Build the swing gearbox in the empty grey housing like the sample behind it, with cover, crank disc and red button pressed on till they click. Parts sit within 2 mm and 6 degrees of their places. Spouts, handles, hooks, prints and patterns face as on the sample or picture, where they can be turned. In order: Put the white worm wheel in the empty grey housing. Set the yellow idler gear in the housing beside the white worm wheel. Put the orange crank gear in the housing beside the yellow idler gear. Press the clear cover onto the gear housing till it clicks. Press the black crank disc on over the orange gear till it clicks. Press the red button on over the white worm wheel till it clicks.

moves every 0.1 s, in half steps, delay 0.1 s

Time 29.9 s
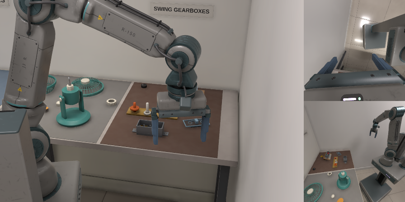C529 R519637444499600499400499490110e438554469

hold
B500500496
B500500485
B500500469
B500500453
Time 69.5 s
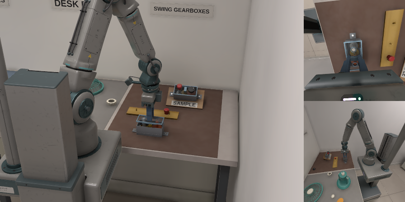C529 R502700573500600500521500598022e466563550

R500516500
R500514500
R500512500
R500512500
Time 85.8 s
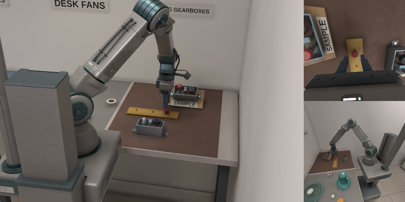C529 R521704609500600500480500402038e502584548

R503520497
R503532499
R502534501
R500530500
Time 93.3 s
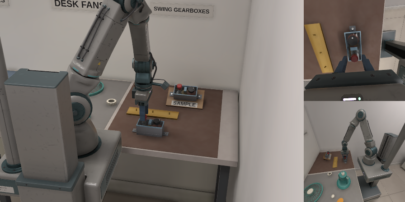C529 R496698575500600500479500402045e483564531

R514440497
R521436495
R524442494
R521454495498500499500
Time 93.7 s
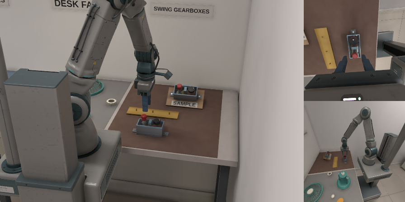C529 R499685574500600500479500402045e476559524

R516470498
R509482499
R504492500
hold
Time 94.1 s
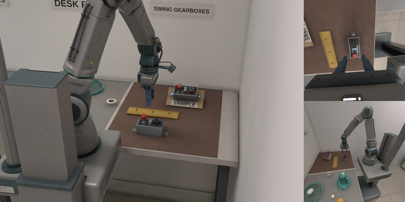C529 R502680574500600500479500402045e472557521

hold
hold
hold
hold
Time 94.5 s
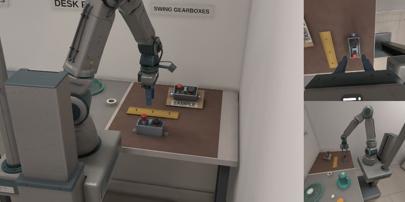C529 R502680574500600500479500402045e472557521

hold
hold
hold
hold
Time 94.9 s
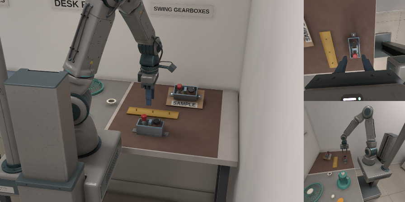C529 R502680574500600500479500402045e472557521

done
